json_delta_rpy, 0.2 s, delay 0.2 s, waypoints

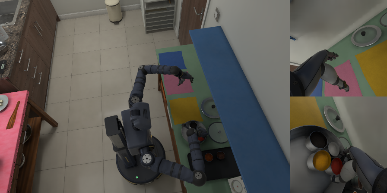R 516 -108 830, 11 -23 -97, 91 42 0, 47, tips 15 5 125, 15 89 126, 6 43 74, -10 40 65, -22 39 59. L 530 340 953, 0 0 -100, -100 0 0, 96, tips 15 12 123, 21 -106 124, 4 -106 125, -13 -107 122, -28 -104 102. Base. Camera 52 -527 2378, 7 50 -86, 97 -23 -6

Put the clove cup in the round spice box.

{"right": {"position": {"x": 4.4, "y": -8.8, "z": 52.8}, "rotation": {"roll": 0.0, "pitch": 0.2, "yaw": 0.0}, "grip": 0.51, "thumb": {"thumb_x": 0.0, "thumb_y": -2.0, "thumb_z": 0.0}, "index": {"index_x": 0.0, "index_y": 1.8, "index_z": 0.0}, "middle": {"middle_x": 0.0, "middle_y": 0.0, "middle_z": 0.1}, "ring": {"ring_x": 0.0, "ring_y": 0.0, "ring_z": 0.7}, "little": {"little_x": 0.5, "little_y": 0.1, "little_z": -0.2}}, "left": {"position": {"x": -0.3, "y": -0.3, "z": 0.2}}}
